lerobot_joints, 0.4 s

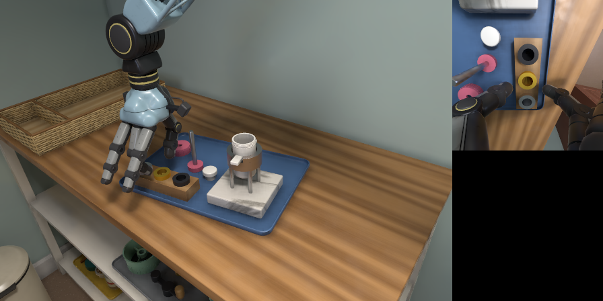R joints 13 57 20 77 -21 50 -90, 866 -10 82, 0 2 -100, -20 98 2, 54, tips 0 -39 176, 30 125 157, 0 38 178, -30 124 157. Torso joints 570. Base. Camera 286 356 504, 60 -61 -53, -74 -67 -6
{"j1.pos": 13.1, "j2.pos": 57.4, "j3.pos": 20.2, "j4.pos": 76.5, "j5.pos": -20.5, "j6.pos": 49.9, "j7.pos": -90.0, "grip.pos": 35, "thumb_x.pos": 0.0, "thumb_y.pos": -39.4, "thumb_z.pos": 175.9, "index_x.pos": 30.3, "index_y.pos": 124.5, "index_z.pos": 156.9, "middle_x.pos": 0.0, "middle_y.pos": 37.6, "middle_z.pos": 177.8, "ring_x.pos": -30.3, "ring_y.pos": 124.4, "ring_z.pos": 157.1, "t1.pos": 569.8, "forward.pos": 0.0, "left.pos": 0.0, "turn_left.pos": 0.0}

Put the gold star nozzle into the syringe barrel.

{"j1.pos": 12.9, "j2.pos": 58.5, "j3.pos": 19.9, "j4.pos": 76.6, "j5.pos": -20.9, "j6.pos": 48.7, "j7.pos": -89.8, "grip.pos": 35, "thumb_x.pos": 0.0, "thumb_y.pos": -39.4, "thumb_z.pos": 176.0, "index_x.pos": 30.3, "index_y.pos": 124.1, "index_z.pos": 156.9, "middle_x.pos": 0.0, "middle_y.pos": 37.6, "middle_z.pos": 177.5, "ring_x.pos": -30.3, "ring_y.pos": 124.0, "ring_z.pos": 156.8, "t1.pos": 569.7, "forward.pos": 0.0, "left.pos": 0.0, "turn_left.pos": 0.0}
